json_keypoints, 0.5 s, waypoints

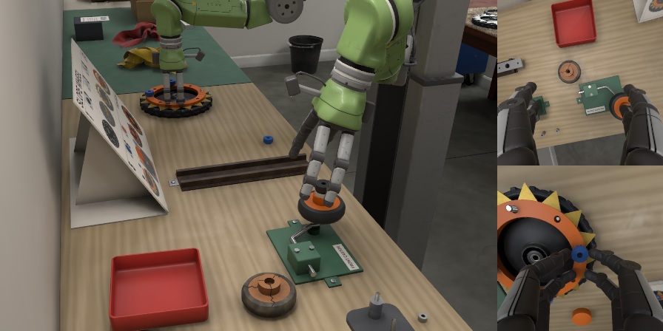R 489 -236 873, 0 0 -100, 15 99 0, 25, tips 18 -20 147, 18 21 147, -18 14 145, -18 -14 145. L 399 527 1030, 32 -1 -95, -26 -96 -8, 126, tips 18 74 147, 18 -74 147, -18 -74 147, -18 74 147. Base. Camera 706 1192 1438, -26 -84 -48, -96 29 1
{"right": {"points": [489.0, -236.6, 992.9, 485.6, -258.5, 872.9, 492.4, -214.5, 872.9], "thumb": [18.4, -20.0, 147.4], "index": [18.4, 20.6, 146.7], "middle": [-18.4, 13.9, 144.9], "ring": [-18.4, -13.9, 144.9]}, "left": {"points": [360.0, 528.3, 1143.6, 380.0, 457.1, 1024.2, 417.4, 597.8, 1035.9], "thumb": [18.4, 74.0, 146.6], "index": [18.4, -74.1, 146.5], "middle": [-18.4, -74.1, 146.5], "ring": [-18.4, 74.1, 146.5]}, "base": [0.0, 0.0, 0.000]}

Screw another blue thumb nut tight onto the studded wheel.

{"right": {"points": [490.1, -234.4, 992.9, 487.3, -260.4, 873.0, 491.9, -209.2, 872.8], "thumb": [18.4, -23.8, 146.4], "index": [18.4, 24.5, 146.7], "middle": [-18.4, 22.2, 146.3], "ring": [-18.4, -22.2, 146.3]}, "left": {"points": [360.0, 528.2, 1143.7, 380.0, 457.0, 1024.3, 417.5, 597.7, 1036.0]}, "base": [-0.1, -0.1, 0.000]}
